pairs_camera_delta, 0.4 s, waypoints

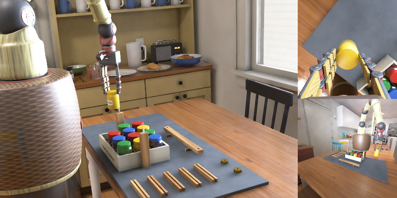R -170 -45 1703, 6 96 26, 92 4 -39, 48. Camera 608, -7 -96 -26

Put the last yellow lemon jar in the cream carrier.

position x=-4 y=-45 z=-36 grip=-4
